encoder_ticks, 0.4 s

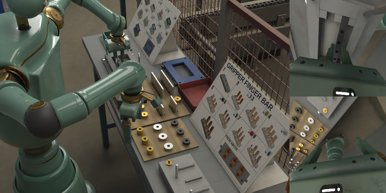R joints 121 49 -105 104 -109 109 -152, 472 -246 220, -1 -1 -100, -17 -98 1, 110. L joints 48 96 -63 125 104 -81 -10, 317 436 39, 1 0 -100, -91 -42 -1, 22. Torso joints 330. Base. Camera 607 -1144 1041, -8 79 -61, 100 9 -2
3423,2603,850,3230,804,3285,318,110,2598,3135,1326,3469,3227,1121,1934,22,330,0,0,2048

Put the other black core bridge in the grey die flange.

3422,2601,850,3228,804,3285,317,110,2651,3076,1456,3512,3387,891,2101,26,330,0,0,2048
